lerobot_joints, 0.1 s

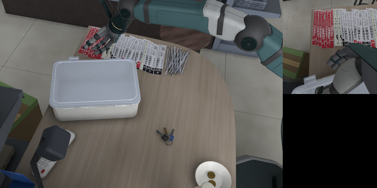R joints 11 57 43 53 121, 842 -127 139, 72 39 -58, -22 -66 -72, 57, tips 15 11 124, 21 82 125, 4 83 125. Torso joints 485. Camera 556 653 871, 8 -64 -76, -98 -19 6
{"j1.pos": 10.8, "j2.pos": 57.0, "j3.pos": 43.3, "j4.pos": 53.1, "j5.pos": 120.8, "grip.pos": 59, "thumb_x.pos": 14.9, "thumb_y.pos": 10.5, "thumb_z.pos": 124.2, "index_x.pos": 21.1, "index_y.pos": 82.4, "index_z.pos": 125.5, "middle_x.pos": 4.2, "middle_y.pos": 82.8, "middle_z.pos": 125.2, "t1.pos": 485.0}

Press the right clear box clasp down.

{"j1.pos": 9.5, "j2.pos": 57.8, "j3.pos": 43.1, "j4.pos": 44.9, "j5.pos": 117.6, "grip.pos": 60, "thumb_x.pos": 15.2, "thumb_y.pos": 10.3, "thumb_z.pos": 124.3, "index_x.pos": 21.0, "index_y.pos": 82.9, "index_z.pos": 125.5, "middle_x.pos": 4.2, "middle_y.pos": 83.0, "middle_z.pos": 125.2, "t1.pos": 484.9}
